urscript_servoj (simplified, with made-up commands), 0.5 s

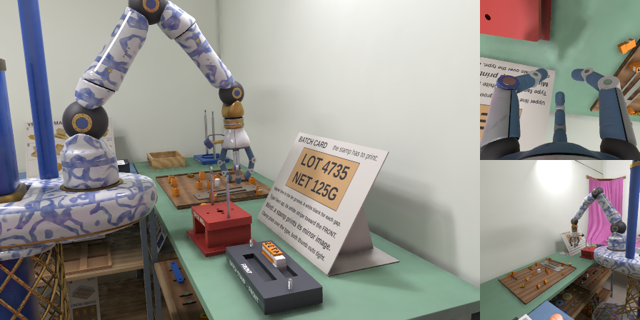R joints 8 26 12 117 -9 36 -62, 476 17 144, 5 1 -100, 31 95 2, 44, tips 0 -31 147, 26 15 147, -26 15 146. Torso joints 578. Base. Camera 98 -1133 422, 31 93 -18, 95 -32 -3
servoj([0.1437, 0.4479, 0.2149, 2.0388, -0.1499, 0.6206, -1.0906])
rq_move(176)
set_thumb([0.000, -0.031, 0.147])
set_index([0.026, 0.015, 0.147])
set_middle([-0.026, 0.015, 0.146])
set_torso([0.578])
set_base([0.000, 0.000, 0.0000])

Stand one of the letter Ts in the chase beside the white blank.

servoj([-0.1608, 0.5471, 0.2108, 2.0890, -0.2258, 0.5091, -0.8210])
rq_move(161)
set_thumb([0.000, -0.034, 0.146])
set_index([0.029, 0.017, 0.146])
set_middle([-0.030, 0.017, 0.146])
